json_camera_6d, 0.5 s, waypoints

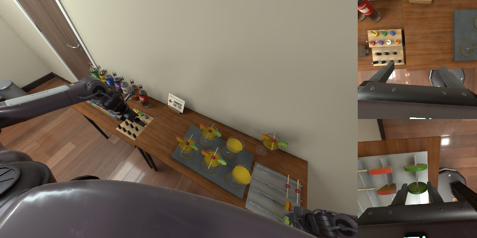R 510 483 611, 0 57 82, -49 71 -50, 46. L -235 0 712, 19 37 91, 78 51 -37, 110. Base. Camera 822, 0 -58 -81
{"right": {"position": [0.510, 0.483, 0.611], "rotation": [0.872, 0.403, -0.277, -0.489, 0.714, -0.501], "gripper": 0.046}, "left": {"position": [-0.235, 0.000, 0.712], "rotation": [0.595, -0.780, 0.193, 0.781, 0.506, -0.365], "gripper": 0.110}, "base": [0.000, 0.000, 0.000]}

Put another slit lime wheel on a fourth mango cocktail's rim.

{"right": {"position": [0.504, 0.451, 0.585], "rotation": [0.897, 0.364, -0.250, -0.442, 0.733, -0.517], "gripper": 0.045}, "left": {"position": [-0.235, 0.000, 0.712], "rotation": [0.595, -0.780, 0.193, 0.781, 0.506, -0.365], "gripper": 0.110}, "base": [0.000, 0.000, 0.000]}
